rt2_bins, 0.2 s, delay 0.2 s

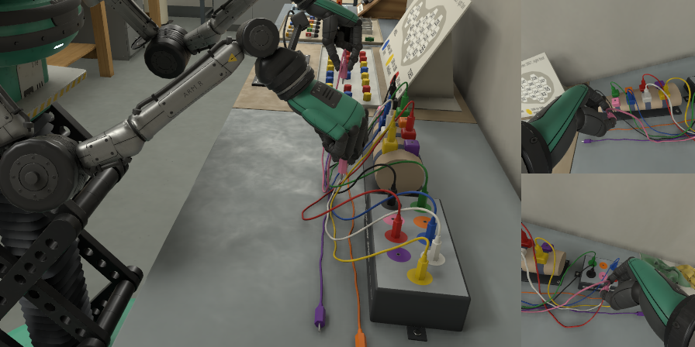R 587 -122 154, 12 24 -96, 95 -31 4, 0, tips 16 38 123, 16 59 125, 7 45 63, -10 43 56, -22 41 51. L 585 197 199, 13 -26 -96, -95 -31 -4, 1, tips 16 -37 124, 16 -59 125, 7 -46 62, -10 -43 55, -22 -42 51. Base. Camera 555 -814 508, -12 86 -49, 99 14 1

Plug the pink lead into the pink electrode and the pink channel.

0 147 128 120 127 127 128 255 128 128 128 128 128 128 128 128 128 128 128 128 128 128 128 147 132 121 128 128 128 255 128 126 128 128 129 127 128 128 128 128 128 128 128 128 128 128 128 128
